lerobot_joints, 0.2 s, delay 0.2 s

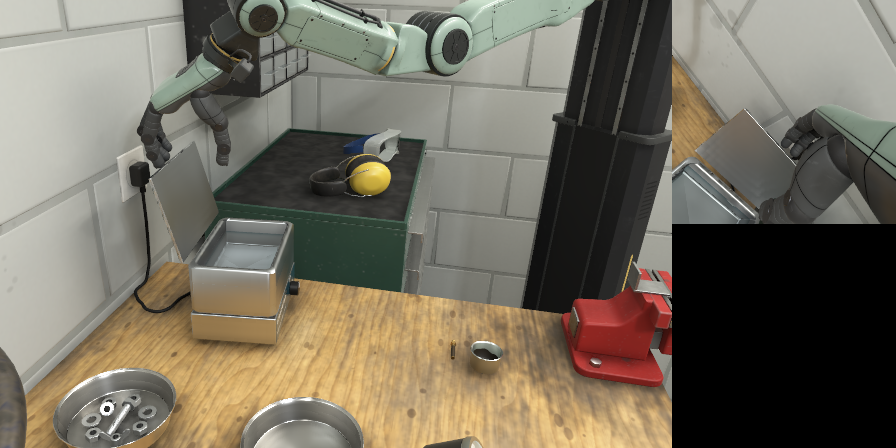R joints 1 66 41 -28 -82 26, 883 -102 1169, -15 -17 -97, 83 -55 -3, 79, tips 20 7 148, 28 107 149, 6 105 150, -16 105 145. Torso joints 752. Camera 1164 742 1440, -51 -76 -41, -84 54 3
{"j1.pos": 0.9, "j2.pos": 66.0, "j3.pos": 41.2, "j4.pos": -27.8, "j5.pos": -82.1, "j6.pos": 25.8, "grip.pos": 69, "thumb_x.pos": 19.6, "thumb_y.pos": 7.4, "thumb_z.pos": 148.4, "index_x.pos": 27.9, "index_y.pos": 107.3, "index_z.pos": 149.4, "middle_x.pos": 5.5, "middle_y.pos": 104.6, "middle_z.pos": 149.9, "ring_x.pos": -16.1, "ring_y.pos": 105.1, "ring_z.pos": 145.5, "t1.pos": 751.8}

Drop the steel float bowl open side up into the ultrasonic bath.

{"j1.pos": 0.2, "j2.pos": 64.9, "j3.pos": 49.1, "j4.pos": -25.7, "j5.pos": -86.1, "j6.pos": 21.2, "grip.pos": 68, "thumb_x.pos": 19.7, "thumb_y.pos": 7.3, "thumb_z.pos": 148.4, "index_x.pos": 26.9, "index_y.pos": 105.3, "index_z.pos": 149.4, "middle_x.pos": 5.5, "middle_y.pos": 104.8, "middle_z.pos": 149.9, "ring_x.pos": -16.0, "ring_y.pos": 105.3, "ring_z.pos": 145.5, "t1.pos": 751.8}
